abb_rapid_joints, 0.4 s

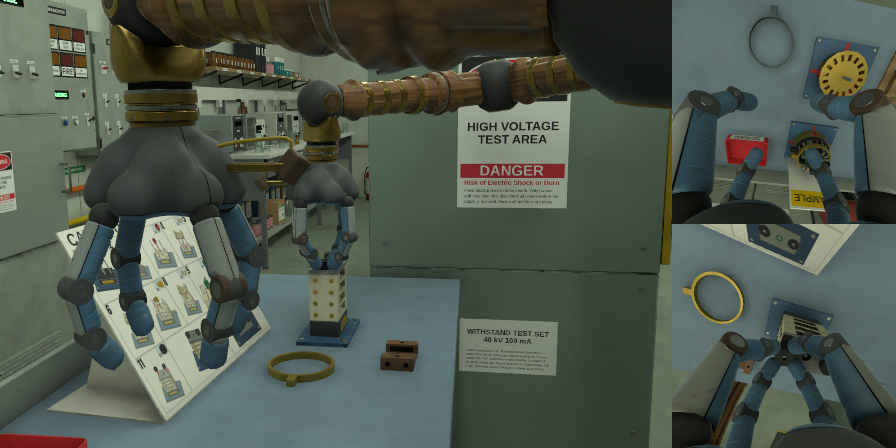R joints 34 84 -94 94 83 -87 165, 714 -113 993, 0 0 -100, -25 -97 0, 22, tips 0 -20 177, 21 0 178, -1 22 178, -21 0 178. L joints 87 85 -86 113 87 -96 4, 539 541 1079, 0 0 -100, -93 37 0, 99, tips 0 59 179, 60 0 179, 0 -59 179, -59 0 179. Torso joints 381. Camera 154 1022 1274, 42 -89 -17, -91 -42 -2
T_ROB_R: MoveAbsJ [34.0,83.5,-93.5,94.4,83.2,-86.8,165.3], vmax, fine, tool0;
T_ROB_R: g_MoveTo 21.9;
T_ROB_R: Set_thumb [0.0,-19.9,177.4];
T_ROB_R: Set_index [20.7,0.2,177.9];
T_ROB_R: Set_middle [-0.9,21.6,177.9];
T_ROB_R: Set_ring [-20.8,-0.3,177.7];
T_ROB_L: MoveAbsJ [86.8,85.3,-85.7,113.3,87.3,-95.7,4.2], vmax, fine, tool0;
T_ROB_L: g_MoveTo 99.0;
T_ROB_L: Set_thumb [0.0,59.2,179.0];
T_ROB_L: Set_index [59.7,0.0,178.9];
T_ROB_L: Set_middle [0.0,-59.4,179.0];
T_ROB_L: Set_ring [-59.2,0.0,178.9];
Set_torso [380.7];

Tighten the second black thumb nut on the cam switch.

T_ROB_R: MoveAbsJ [33.7,85.0,-94.7,94.2,84.6,-85.7,133.0], vmax, fine, tool0;
T_ROB_R: g_MoveTo 27.7;
T_ROB_R: Set_thumb [0.0,-23.4,176.8];
T_ROB_R: Set_index [24.4,-0.2,177.1];
T_ROB_R: Set_middle [-0.5,24.9,177.2];
T_ROB_R: Set_ring [-24.6,-0.4,177.0];
T_ROB_L: MoveAbsJ [86.7,85.4,-85.6,113.3,87.3,-95.8,4.2], vmax, fine, tool0;
T_ROB_L: g_MoveTo 99.5;
T_ROB_L: Set_thumb [0.0,59.5,179.1];
T_ROB_L: Set_index [60.1,0.0,179.0];
T_ROB_L: Set_middle [0.0,-59.8,179.0];
T_ROB_L: Set_ring [-59.5,0.0,179.0];
Set_torso [379.7];
